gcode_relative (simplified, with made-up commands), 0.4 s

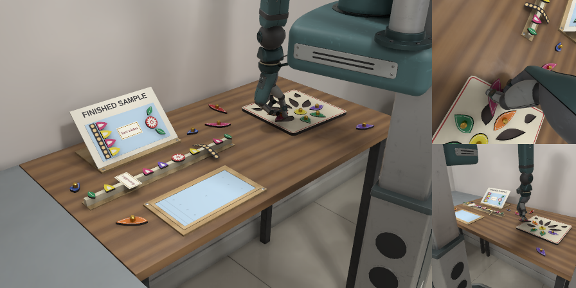R 368 -248 46, -30 -52 -80, 40 69 -60, 0, tips 45 46 119, 21 45 120, 5 40 64. Base. Camera -256 961 671, 51 -72 -48, -82 -58 0

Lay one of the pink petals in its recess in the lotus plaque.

G91 G1 X30.6 Y-106.0 Z-0.6 A0.1 B0.3 C29.1 S0.0
